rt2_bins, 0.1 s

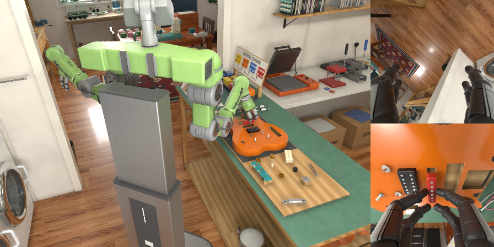R 578 -284 108, 23 -24 -94, 72 70 0, 13, tips 19 -14 146, 18 14 146, -18 10 147, -18 -10 147. L 332 791 305, 49 23 -84, -87 19 -45, 126, tips 18 74 147, 18 -74 147, -18 -74 147, -18 74 147. Base. Camera -853 -570 966, 76 38 -52, 42 -91 -5

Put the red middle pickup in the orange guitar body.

0 128 128 126 128 128 128 255 128 128 128 128 128 128 128 128 128 128 128 128 128 128 128 128 128 128 0 128 128 128 128 128 128 128 128 128 128 128 128 128 128 128
